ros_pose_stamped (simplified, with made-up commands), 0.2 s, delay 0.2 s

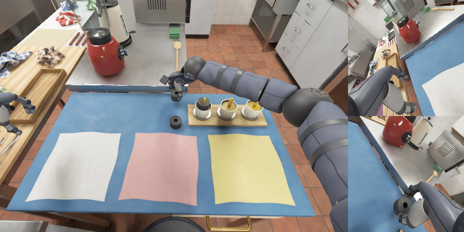R 658 -12 921, 0 0 -100, 91 42 0, 41, tips 15 19 124, 24 75 125, 6 75 125, -10 41 57, -21 40 52. L 434 470 1021, 0 0 -100, -100 -8 0, 66, tips 15 -6 125, 23 -87 125, 6 -88 126, -10 -40 66, -22 -39 60. Base. Head 0 52. Camera 126 0 1437, 62 0 -79, 0 -100 0
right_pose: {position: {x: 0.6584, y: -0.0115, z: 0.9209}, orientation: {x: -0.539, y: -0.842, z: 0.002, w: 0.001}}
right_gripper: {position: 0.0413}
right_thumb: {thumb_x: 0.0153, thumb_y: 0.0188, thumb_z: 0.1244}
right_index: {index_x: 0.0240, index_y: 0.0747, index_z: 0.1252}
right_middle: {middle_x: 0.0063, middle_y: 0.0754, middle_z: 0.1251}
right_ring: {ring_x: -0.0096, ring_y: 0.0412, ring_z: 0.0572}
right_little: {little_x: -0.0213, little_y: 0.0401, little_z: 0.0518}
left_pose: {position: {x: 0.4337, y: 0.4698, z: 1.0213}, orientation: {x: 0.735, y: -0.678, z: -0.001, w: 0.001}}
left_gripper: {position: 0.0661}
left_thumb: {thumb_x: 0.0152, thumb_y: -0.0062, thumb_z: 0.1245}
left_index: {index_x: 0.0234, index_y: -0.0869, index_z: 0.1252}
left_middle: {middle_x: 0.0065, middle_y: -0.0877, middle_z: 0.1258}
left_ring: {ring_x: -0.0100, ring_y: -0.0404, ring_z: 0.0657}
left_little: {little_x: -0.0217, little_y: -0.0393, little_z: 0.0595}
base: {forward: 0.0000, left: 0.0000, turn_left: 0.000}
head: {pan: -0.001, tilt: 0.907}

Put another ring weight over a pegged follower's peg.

right_pose: {position: {x: 0.6561, y: -0.0247, z: 0.9900}, orientation: {x: -0.546, y: -0.838, z: 0.002, w: 0.000}}
right_gripper: {position: 0.0268}
right_thumb: {thumb_x: 0.0171, thumb_y: 0.0417, thumb_z: 0.1192}
right_index: {index_x: 0.0226, index_y: 0.0632, index_z: 0.1231}
right_middle: {middle_x: 0.0060, middle_y: 0.0638, middle_z: 0.1220}
right_ring: {ring_x: -0.0101, ring_y: 0.0419, ring_z: 0.0565}
right_little: {little_x: -0.0211, little_y: 0.0405, little_z: 0.0514}
left_pose: {position: {x: 0.4331, y: 0.4700, z: 1.0215}, orientation: {x: 0.735, y: -0.678, z: 0.000, w: 0.001}}
left_gripper: {position: 0.0662}
left_thumb: {thumb_x: 0.0152, thumb_y: -0.0063, thumb_z: 0.1245}
left_index: {index_x: 0.0234, index_y: -0.0878, index_z: 0.1251}
left_middle: {middle_x: 0.0064, middle_y: -0.0878, middle_z: 0.1258}
left_ring: {ring_x: -0.0100, ring_y: -0.0404, ring_z: 0.0656}
left_little: {little_x: -0.0210, little_y: -0.0393, little_z: 0.0589}
head: {pan: -0.001, tilt: 0.904}
